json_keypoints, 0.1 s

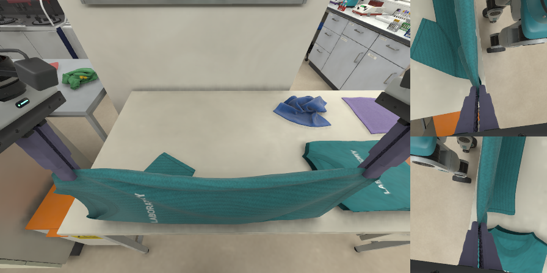R 311 -332 1083, -13 0 -99, 99 2 -13, 4. L 302 265 1090, -12 0 -99, -99 -2 12, 4. Base. Head 0 49. Camera 149 0 1369, 66 0 -75, 0 -100 0
{"right": {"points": [326.1, -332.1, 1202.3, 299.1, -332.0, 1084.7, 322.4, -331.6, 1081.7]}, "left": {"points": [316.3, 264.4, 1209.4, 289.8, 264.3, 1091.8, 313.7, 264.8, 1088.9]}, "base": [0.0, 0.0, 0.000], "head": [0.001, 0.849]}

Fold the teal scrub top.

{"right": {"points": [345.5, -332.1, 1190.8, 316.9, -332.0, 1073.8, 337.3, -331.6, 1070.6]}, "left": {"points": [336.9, 264.4, 1196.8, 307.8, 264.3, 1079.9, 328.5, 264.7, 1076.6]}}
